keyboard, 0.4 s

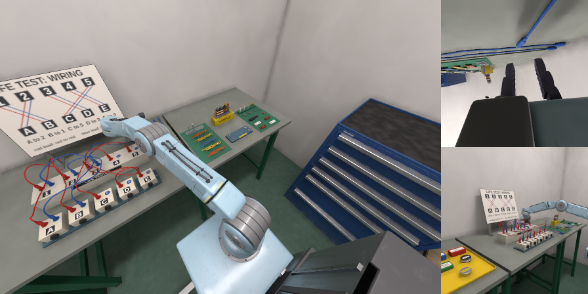R -429 583 646, 39 71 59, -83 0 56, 31. Base. Camera 1497, 0 74 67, 100 0 0

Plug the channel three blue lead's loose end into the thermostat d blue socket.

> d8 f15 w15 q1
